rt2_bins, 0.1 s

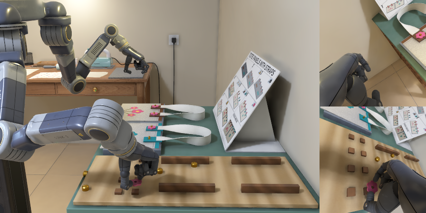R 470 -422 37, 0 0 -100, 50 87 0, 14, tips 18 26 107, 17 67 108, 6 44 67, -10 41 60, -21 40 55. L 374 438 128, 0 0 -100, -100 0 0, 30, tips 16 -16 107, 16 -78 108, 6 -44 74, -10 -40 66, -21 -39 60. Base. Camera 571 -1152 473, -5 95 -30, 100 5 -1

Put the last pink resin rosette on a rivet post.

0 129 144 133 128 128 128 226 128 128 128 128 128 128 128 128 128 128 128 128 128 128 128 128 128 128 128 128 128 175 128 128 128 128 128 128 128 128 128 128 128 128 128 128 128 128 128 128
